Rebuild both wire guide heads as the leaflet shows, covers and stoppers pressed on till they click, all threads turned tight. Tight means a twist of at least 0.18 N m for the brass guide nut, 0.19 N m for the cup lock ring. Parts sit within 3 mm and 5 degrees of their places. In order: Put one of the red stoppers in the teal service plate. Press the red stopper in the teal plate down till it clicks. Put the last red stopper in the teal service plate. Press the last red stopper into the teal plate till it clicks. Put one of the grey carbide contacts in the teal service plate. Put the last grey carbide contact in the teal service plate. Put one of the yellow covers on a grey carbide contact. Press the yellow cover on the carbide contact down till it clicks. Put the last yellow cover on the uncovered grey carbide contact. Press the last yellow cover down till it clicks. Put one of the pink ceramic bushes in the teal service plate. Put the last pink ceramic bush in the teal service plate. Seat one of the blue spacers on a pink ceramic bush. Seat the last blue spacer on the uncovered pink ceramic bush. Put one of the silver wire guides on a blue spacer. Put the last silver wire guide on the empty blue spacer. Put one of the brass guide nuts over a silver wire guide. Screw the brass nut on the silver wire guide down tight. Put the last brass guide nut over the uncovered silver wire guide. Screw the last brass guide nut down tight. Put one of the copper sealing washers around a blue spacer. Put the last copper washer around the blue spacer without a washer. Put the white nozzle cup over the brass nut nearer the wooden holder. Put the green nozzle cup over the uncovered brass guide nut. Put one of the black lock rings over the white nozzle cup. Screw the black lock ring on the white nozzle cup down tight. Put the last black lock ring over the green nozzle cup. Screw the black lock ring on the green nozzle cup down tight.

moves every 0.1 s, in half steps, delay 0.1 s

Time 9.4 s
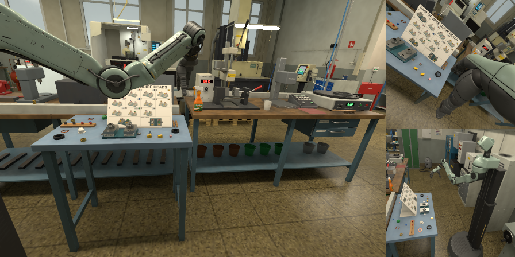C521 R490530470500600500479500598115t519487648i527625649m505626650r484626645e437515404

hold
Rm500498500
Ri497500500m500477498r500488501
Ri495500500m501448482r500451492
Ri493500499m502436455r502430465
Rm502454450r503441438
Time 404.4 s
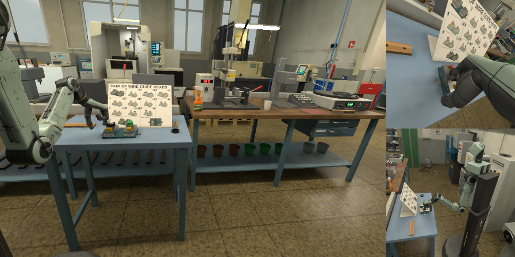C521 R372587491501600499551500586035t519516649i520589650m508553590r487548580e366573389

R538498542501494502500i499508500
R553498521501494502500i499507500
R560498502502496499500
R543500494i498501500
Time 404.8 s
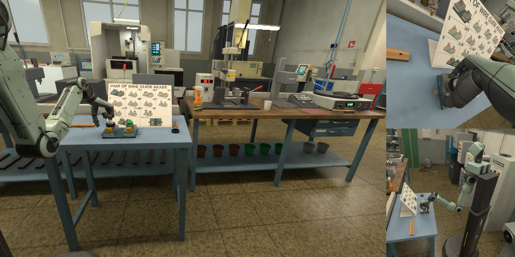C521 R377587500500600500546501589040t519516649i521598650m508553590r487548580e367572396

Ri498497500
Ri499496500
hold
Ri500495499
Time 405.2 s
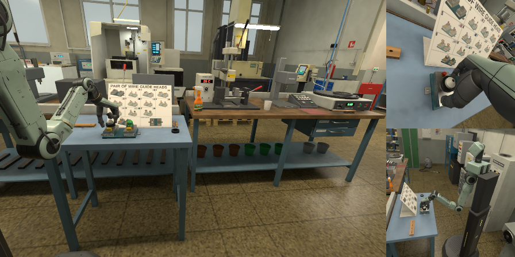C521 R383587499500600500546500589041t519516649i519601650m508553590r487548580e369572395

Ri501494499
R504498495i501494500
R517498478i501494500
R528500459i501493500
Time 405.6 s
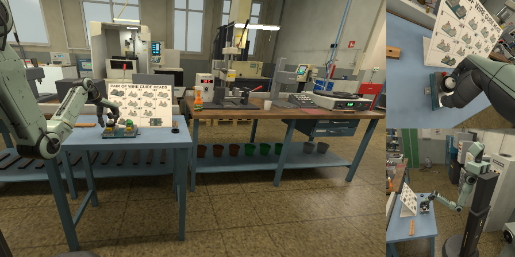C521 R383587499500600500546500589041t519516649i519599649m508553590r487548580e369572395

R516500446i501492500
R493500443498500501500i501491500
R468500456
R449502475i501493500
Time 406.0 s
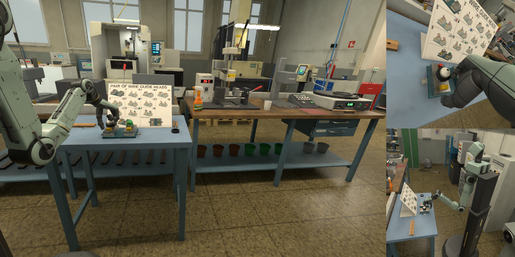C521 R386587489500600500547500588039t519516649i519596650m508553590r487548580e368573386

R443502503i501498500
R443502526i501501500
R459500544i500505500
R482498554i500506500
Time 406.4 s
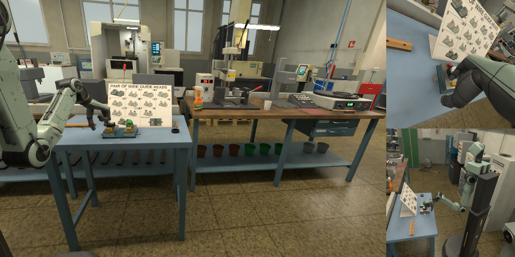C521 R375587488500600500547500589035t519516649i520589650m508553590r487548580e367574385

R508498551i499509501
R532500544i499510501
R553500524i499508500
R564500500i498507500
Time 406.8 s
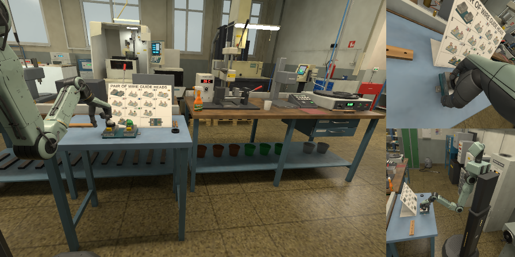C521 R374587498500600499546500589037t519516649i521593650m508553590r487548580e367572395

R559500473
R544500454i498498500
R520500445i499495500
R495500447i500494500
